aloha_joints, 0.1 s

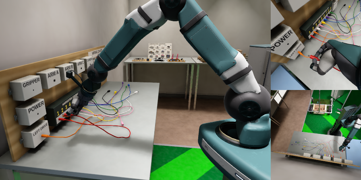R joints 41 32 102 13 81, 556 -385 152, 66 21 -72, -20 -88 -44, 1, tips 18 34 106, 18 56 108, 7 44 66. Torso joints 635. Base. Camera 501 361 491, -29 -91 -31, -95 31 -1
[0.717, 0.561, 1.787, 0.220, 1.421, 0.01, 0.018, 0.034, 0.106, 0.018, 0.056, 0.108, 0.007, 0.044, 0.066, 0.635, 0.000, 0.000, 0.000]

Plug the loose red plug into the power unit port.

[0.694, 0.623, 1.655, 0.346, 1.561, 0.00, 0.018, 0.037, 0.105, 0.019, 0.052, 0.105, 0.007, 0.044, 0.066, 0.635, 0.000, 0.000, 0.000]
